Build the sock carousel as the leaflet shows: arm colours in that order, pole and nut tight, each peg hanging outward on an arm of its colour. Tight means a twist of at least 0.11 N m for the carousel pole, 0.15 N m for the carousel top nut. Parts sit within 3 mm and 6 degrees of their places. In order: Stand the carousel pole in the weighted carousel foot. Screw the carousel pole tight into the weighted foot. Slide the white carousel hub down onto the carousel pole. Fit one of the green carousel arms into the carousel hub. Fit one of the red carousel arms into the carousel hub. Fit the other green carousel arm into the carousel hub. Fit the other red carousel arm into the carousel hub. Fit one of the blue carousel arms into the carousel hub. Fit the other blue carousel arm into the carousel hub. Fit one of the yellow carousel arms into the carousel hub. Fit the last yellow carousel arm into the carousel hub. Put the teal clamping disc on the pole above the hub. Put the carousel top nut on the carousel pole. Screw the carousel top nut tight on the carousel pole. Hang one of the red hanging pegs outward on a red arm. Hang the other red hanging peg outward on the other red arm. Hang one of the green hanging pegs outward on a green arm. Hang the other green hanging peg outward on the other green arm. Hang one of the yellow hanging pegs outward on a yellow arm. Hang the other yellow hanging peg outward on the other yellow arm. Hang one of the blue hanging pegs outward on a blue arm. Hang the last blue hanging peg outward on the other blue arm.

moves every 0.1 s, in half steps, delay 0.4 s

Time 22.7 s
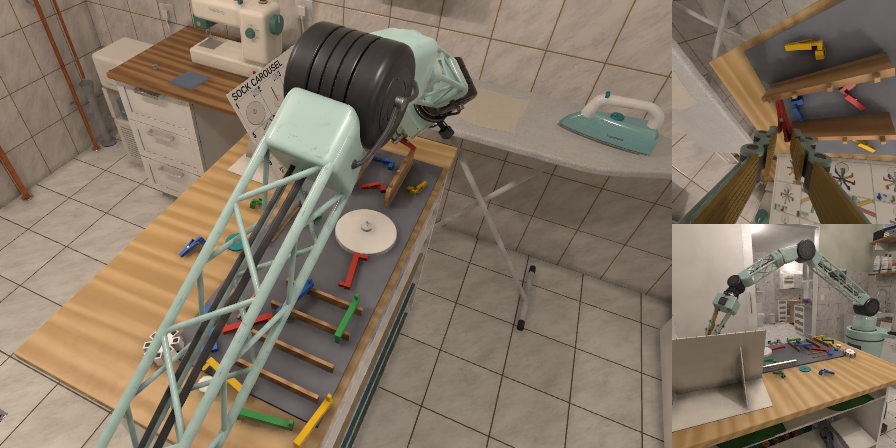C546 R547681513486577562420528447022e506568371

R410508395495478504500
R413518397495478504500
R413530397495478504500
R414538398495480504500
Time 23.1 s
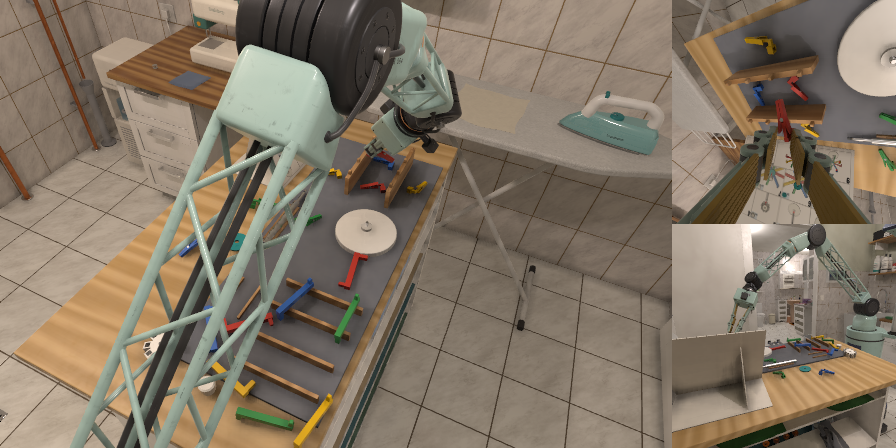C546 R528676489478576561428529437022e497547355

R415550401495482504500
R416556402495482504500
R419560405493482502500
R421564406492482504500
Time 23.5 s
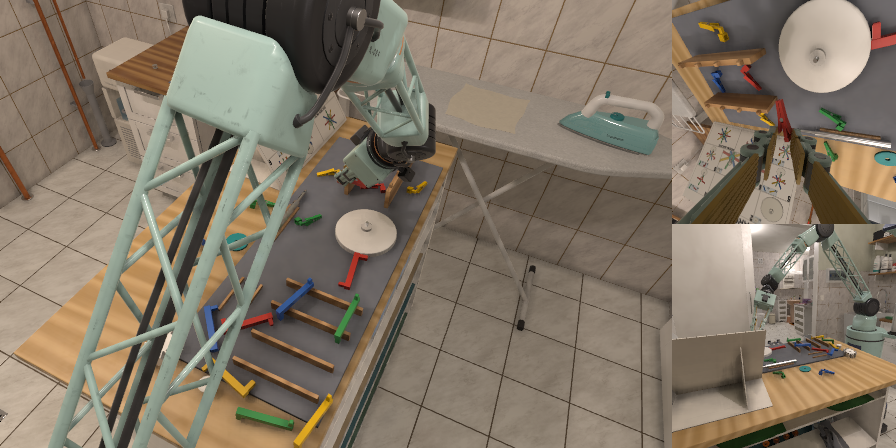C546 R510681465471576558436530429022e491535344

R425564414490484503500
R435562424490486503500
R453560446493488502500
R473554469
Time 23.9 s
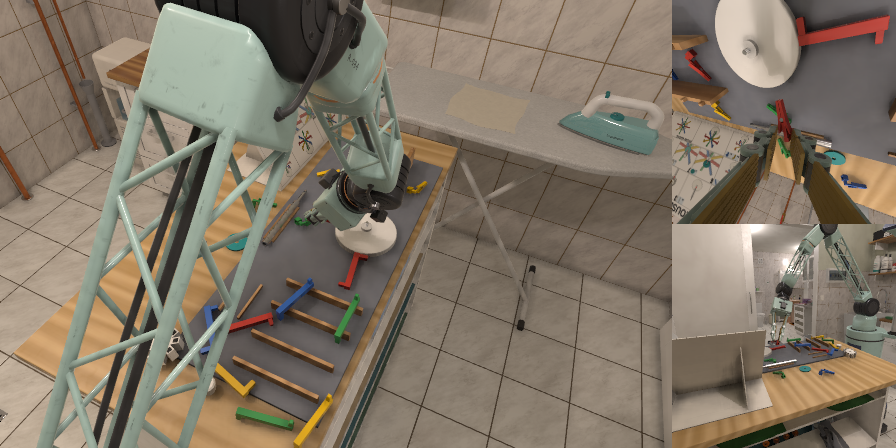C546 R492693443466577554444529423022e487531340

R487530487496494502500
hold
R499500502
hold
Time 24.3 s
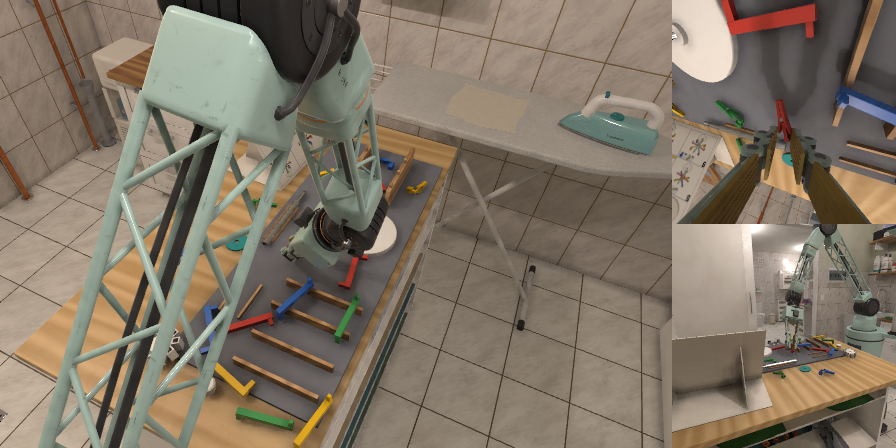C546 R480706428461578549450526418022e487532342

hold
hold
R502504501
R502508501499500502500
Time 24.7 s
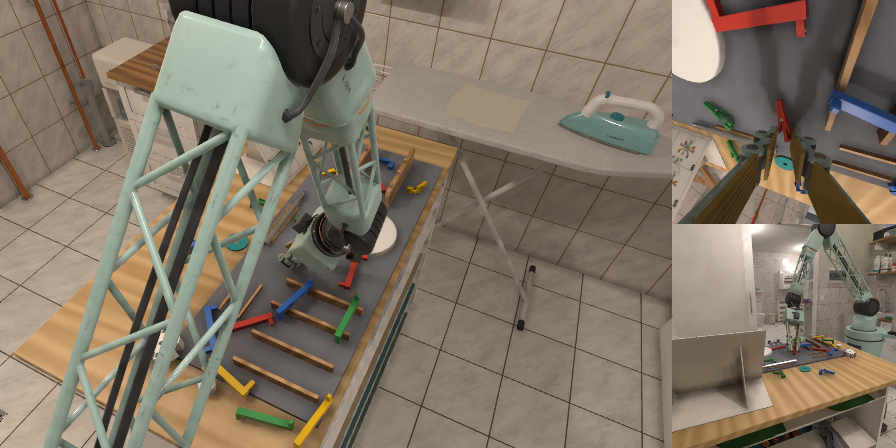C546 R479708427460579547451525416022e488534344

R502510501497500500500
R500510500
hold
R500500500
hold
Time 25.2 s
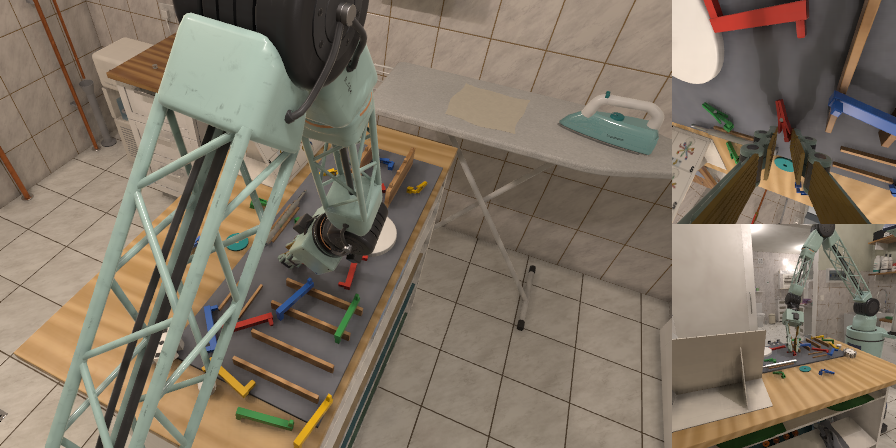C546 R479709428460579546451524416022e489535345

hold
hold
hold
hold
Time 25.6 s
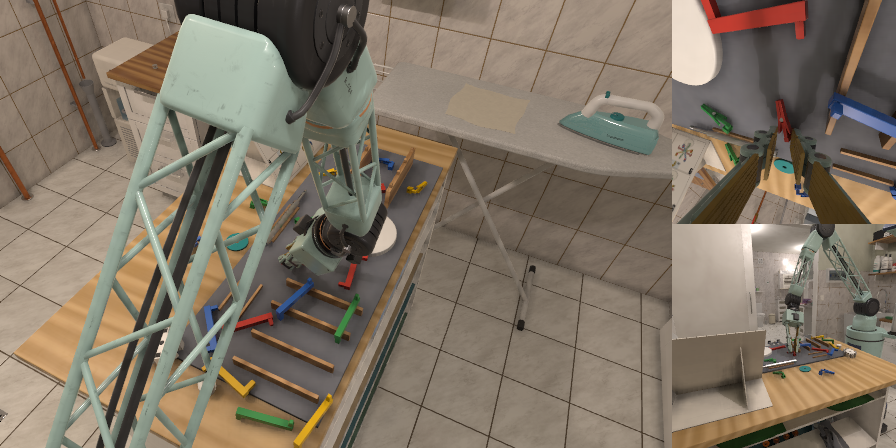C546 R480710428460579546451524416022e489535346

R500500500499500502515
R500500500499500502513
hold
hold
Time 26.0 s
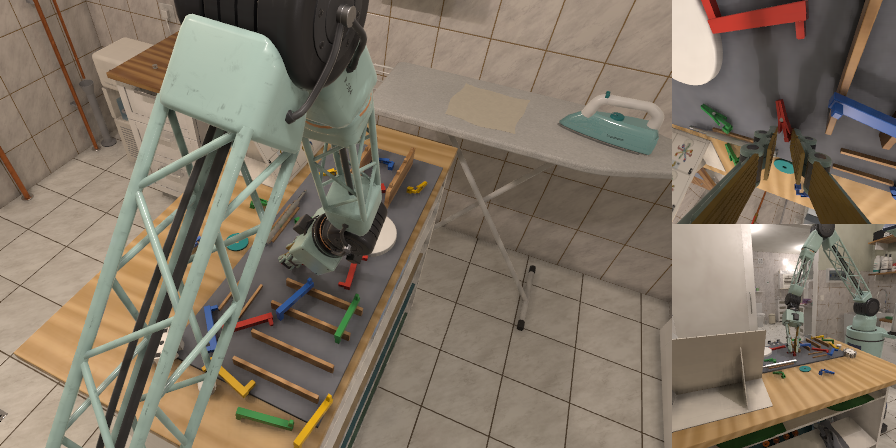C546 R479710428460579546451524416022e489535346

hold
hold
R516472489501498498500
R534448486501496498500
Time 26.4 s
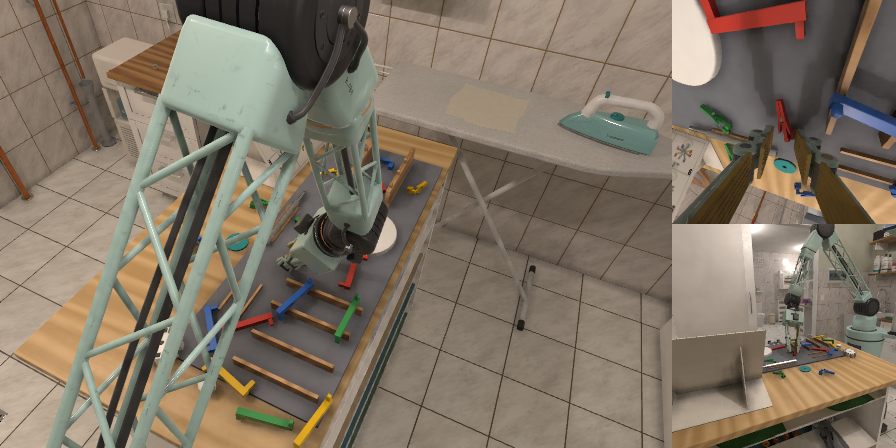C546 R480710428459579545451523416036e489536346

R546454513501490498500
R553484556500484497500
R564496590499478494500
R574494608500474490500
R578498618499472484500
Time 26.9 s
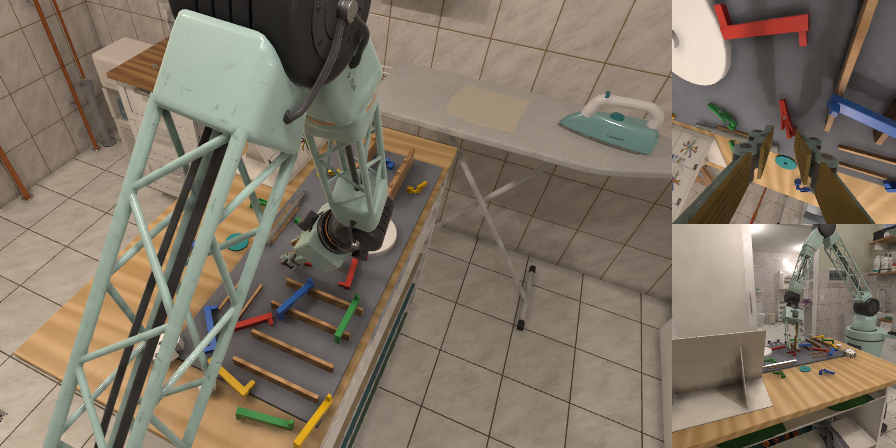C546 R483704426460579546452524416036e489532341

R578498618497474480500
R578496618498478476500
R578498621498480470500
R575498619497482468500
